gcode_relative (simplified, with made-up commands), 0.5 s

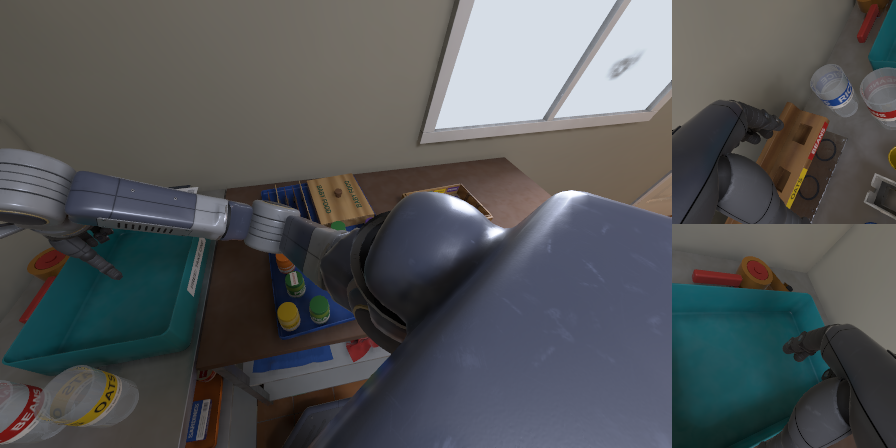R 591 -34 282, 0 0 -100, 100 0 0, 96, tips 15 -12 123, 23 106 124, 6 106 125, -10 40 72, -22 38 68. L 429 356 346, 0 0 -100, -99 -15 0, 96, tips 15 12 123, 21 -106 124, 4 -106 125, -13 -107 122, -28 -104 102. Base. Head -56 47. Camera 78 -64 662, 38 -56 -73, -83 -56 0

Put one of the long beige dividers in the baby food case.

T1 G91 G1 X-2.5 Y-22.2 Z-7.1 A-0.6 B-0.2 C2.0 S76.1
T1 M100 (thumb) 0.2 13.1 1.3
T1 M100 (index) 1.1 -16.1 0.8
T1 M100 (middle) -0.1 -13.6 0.0
T1 M100 (ring) -0.1 1.1 -3.5
T1 M100 (little) 0.1 0.7 -4.1
